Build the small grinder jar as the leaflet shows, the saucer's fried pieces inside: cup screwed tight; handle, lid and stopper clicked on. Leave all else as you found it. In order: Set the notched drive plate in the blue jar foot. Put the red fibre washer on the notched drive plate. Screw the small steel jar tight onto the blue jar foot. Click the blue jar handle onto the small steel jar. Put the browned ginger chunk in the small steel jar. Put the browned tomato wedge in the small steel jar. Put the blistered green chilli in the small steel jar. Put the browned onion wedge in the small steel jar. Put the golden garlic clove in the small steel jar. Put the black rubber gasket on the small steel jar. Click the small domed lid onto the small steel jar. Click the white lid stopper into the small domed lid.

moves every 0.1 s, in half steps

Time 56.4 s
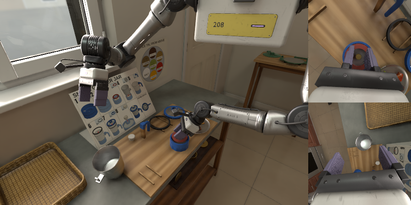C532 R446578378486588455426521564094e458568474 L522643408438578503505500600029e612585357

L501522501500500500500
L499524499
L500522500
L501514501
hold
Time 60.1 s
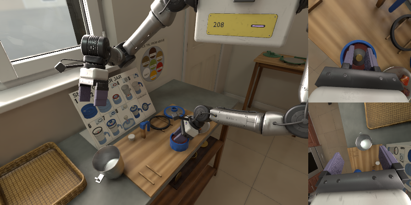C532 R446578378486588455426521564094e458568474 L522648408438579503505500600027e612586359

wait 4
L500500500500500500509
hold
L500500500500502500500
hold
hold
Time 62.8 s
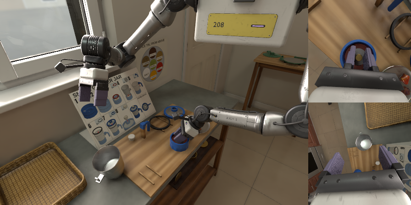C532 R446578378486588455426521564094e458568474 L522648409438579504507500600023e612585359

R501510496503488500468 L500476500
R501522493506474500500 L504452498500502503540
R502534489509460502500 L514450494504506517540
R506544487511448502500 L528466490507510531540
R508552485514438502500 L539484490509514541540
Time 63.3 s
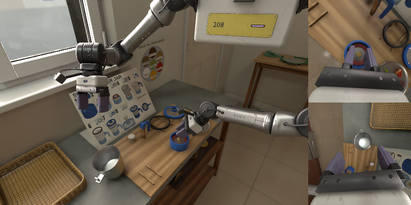C532 R446585376498591459410516541083e455565473 L525639407430571509511499599032e619584354

R505556486514432502500 L542496487509516546540
R503558484514430502500e484492461 L543504488510518549540
R505560486517430502500e489500452 L545508489510518549540
R505560486517428502500e492500447 L541520494509518543535
R504558487516428503500e494502444 L532534497506514535500e571536651
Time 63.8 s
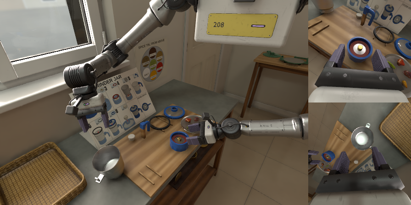C532 R448601372517596479403513480062e451563462 L536640404410534526527498596077e649590371

R502556486514430502500 L518542500504508522500e524526616
R501558484514430502500 L503536500502504515500e494518573
R501558484516430503500 L497522497
R499558489516432503500
R502558491513442501500
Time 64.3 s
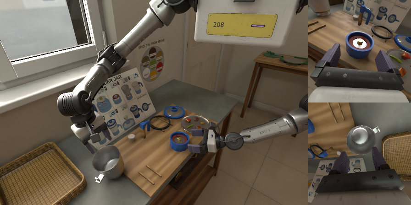C532 R448617368521598506435518427062e451564446 L538647404407522531532500595094e650594388

R503556497510452501500
R504548501506466503500 L500500503
R504538504503480503500
R503522503501492501500
hold
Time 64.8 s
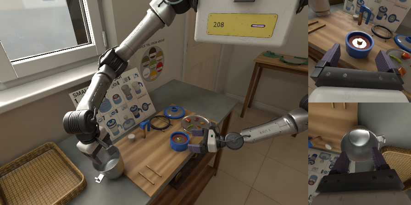C532 R449628368517597517457523413062e453566439 L538647404408523531531500595094e650594388

R500500500
hold
hold
hold
R503516503503500500500 L485510505
R506532505 L469518510
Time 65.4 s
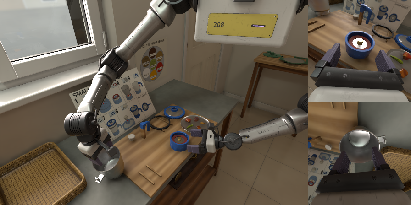C532 R450631369517597518457523413062e454566439 L536649405408523531532500595094e649595389

R506534505 L464514513
R503528506 L469508510
R504526504 L474504508
R504524504 L476502508
R503514503 L478500507
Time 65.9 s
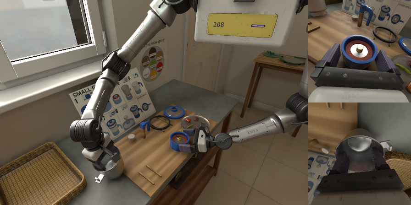C532 R451638370517597518457524413062e456568438 L528650408407522531531500595094e641597392

R501504501500500500523 L482500505500500500489
L489498503
R500500500
L501500499
R500500500500502500500
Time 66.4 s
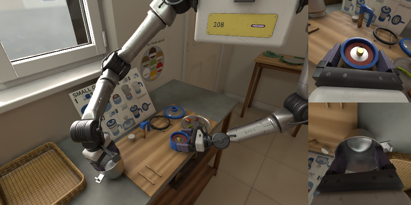C532 R451638370517597518457524413075e456569438 L526650408407522531531500595090e638597392

hold
hold
R500500500500502500500
L500500500500500500504
hold
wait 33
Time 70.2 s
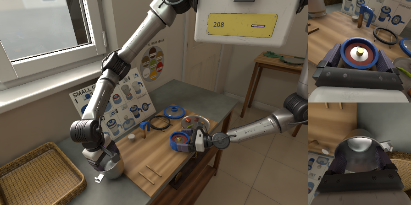C532 R451638370517597518455524414078e456569438 L526650408407522531531500595090e638597392

R504476504499494499500e498500511
R512456508499486499500e488492522
R524458519496472499500
R537470528493456499500
R549480539491442498500
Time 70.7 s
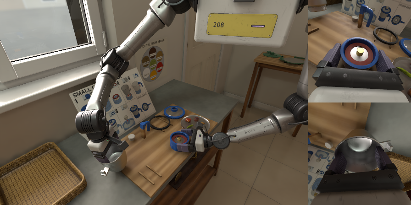C532 R456630374513598518474521406078e453566445 L526650408407522531531500595090e638597392

R554484541491436498500
R556486542493434496500
R556486542491434495500
R554486541490434496500e491486537
R556488542491436498500
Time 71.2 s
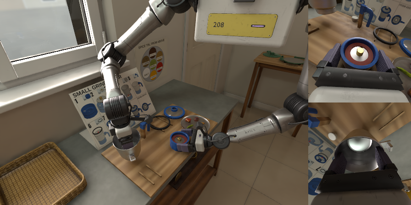C532 R471627385505599515535512407078e450562456 L526650408407522531531500595090e638597392

R557488541491436498500
R554486541491434498500
R554486541493434496500
R557486541491436495500
R557486541490436496500
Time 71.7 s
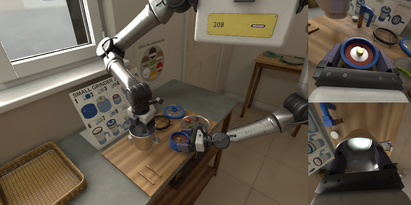C532 R486623396501600508583504444078e447558462 L526650408407522531532500595090e638597392

R554486541491438498500
R549488536494444497500
R541490529494452497500
R532492521494464497500
R522494514496476499500
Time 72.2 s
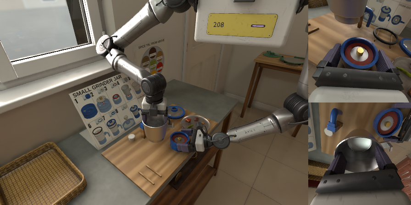C532 R498620405501600501599499489078e446556466 L526650408407522531531500595090e638597392

R510496507499488499500
R503498503
hold
hold
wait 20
R503498500
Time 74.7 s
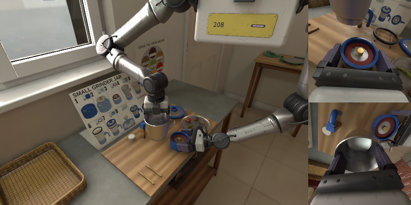C532 R500620406501600500600499495078e446556466 L526650408407522531531500595090e638597392

R520500502500506500500
R543500504500514500500
R561500504500518500500e536550492
R567500504501522501500
R570500506501522501500
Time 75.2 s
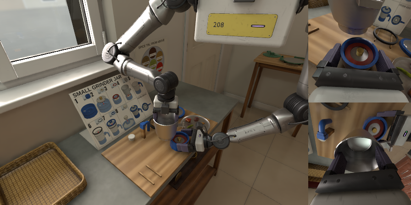C532 R512620407501600501598499482078e453565464 L526650408407522531531500595090e638597392

R565500505500520500500
R555502504500516500500
R544502502500510500500
R528508501
R516516503500502500500
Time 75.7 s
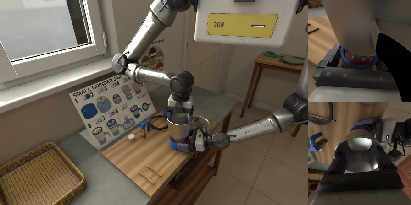C532 R525621408500600500595500470078e463575461 L526650408407522531532500595090e638597392

R506522503
R503522500
R500520500
R500518500
hold
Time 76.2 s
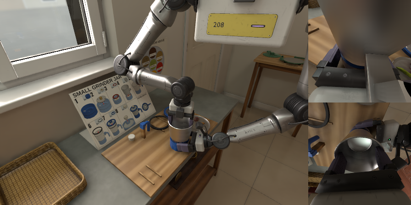C532 R526627408500600500595500469078e464576462 L526650408407522531532500595090e638597392

R500504500
hold
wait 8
R500502500500526500500
R500502500500558500500e524514530
R500502500500584500500
